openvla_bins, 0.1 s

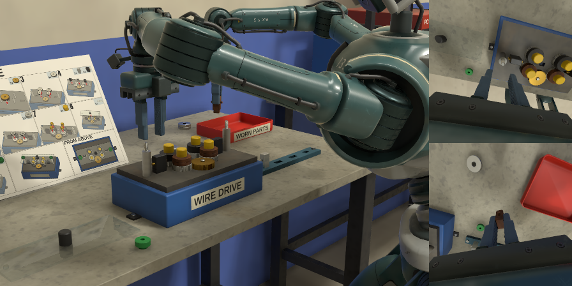R 6 -119 1644, -1 96 29, 22 -28 93, 13. L -125 -23 1213, 0 96 28, 70 -20 69, 32. Base. Camera 514, 0 -96 -29

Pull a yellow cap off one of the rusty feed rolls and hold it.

132 125 149 129 143 133 0 140 123 139 128 128 128 74 128 128 128
